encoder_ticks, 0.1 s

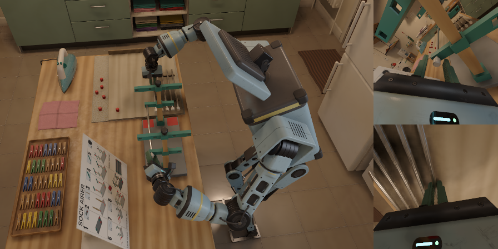R joints 118 64 -115 80 -84 68 -77, 515 -493 21, 0 1 -100, 100 3 0, 9. L joints 54 26 -17 94 -76 67 -117, 551 111 162, 19 -97 -12, -57 -1 -82, 38. Torso joints 417. Base. Camera 532 995 1384, -9 -65 -76, -99 12 2
3396,2776,741,2960,1091,2827,1171,9,2659,2342,1858,3113,1183,2807,719,38,417,0,0,2048

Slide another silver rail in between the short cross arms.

3404,2779,744,2964,1090,2836,1170,0,2655,2349,1865,3116,1191,2812,717,38,417,0,0,2048
